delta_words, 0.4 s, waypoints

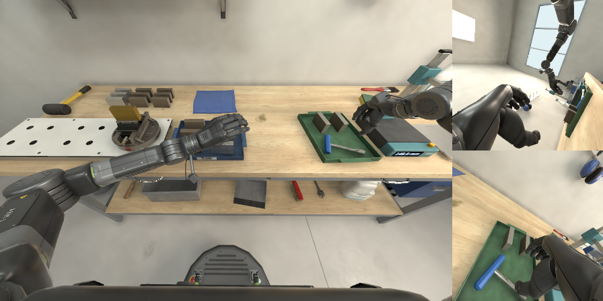R 486 357 429, 0 99 14, 22 -13 97, 60, tips 15 9 124, 21 84 125, 4 84 125, -13 85 122, -27 87 109. L 42 347 375, 78 31 55, -50 82 26, 60, tips 14 -9 124, 21 -84 125, 4 -85 125, -13 -84 122, -27 -87 109. Camera 464, 0 76 65, 100 0 0

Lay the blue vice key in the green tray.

done
